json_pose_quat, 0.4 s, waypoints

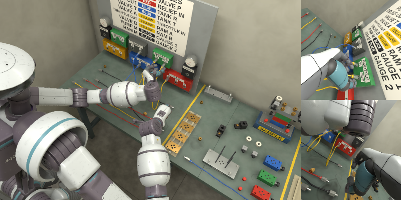R 577 -334 935, 35 1 -94, 94 3 35, 19, tips 24 31 134, 26 85 135, 9 55 92. L 804 -149 1029, 97 -8 -23, 0 -94 34, 38, tips 21 -29 153, 34 -87 154, 9 -87 154. Base. Camera -68 -651 2067, 50 32 -80, 56 -83 2
{"right": {"position": [0.577, -0.334, 0.935], "rotation": [0.124, 0.685, 0.707, 0.127], "gripper": 0.019, "thumb": [0.024, 0.031, 0.134], "index": [0.026, 0.085, 0.135], "middle": [0.009, 0.055, 0.092]}, "left": {"position": [0.804, -0.149, 1.029], "rotation": [0.137, 0.777, 0.106, 0.606], "gripper": 0.038, "thumb": [0.021, -0.029, 0.153], "index": [0.034, -0.087, 0.154], "middle": [0.009, -0.087, 0.154]}, "base": [0.000, 0.000, 0.000]}

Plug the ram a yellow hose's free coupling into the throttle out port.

{"right": {"thumb": [0.025, 0.030, 0.134], "middle": [0.009, 0.055, 0.093]}, "left": {"position": [0.810, -0.155, 1.025], "rotation": [0.069, 0.786, 0.048, 0.613], "index": [0.034, -0.088, 0.155]}}
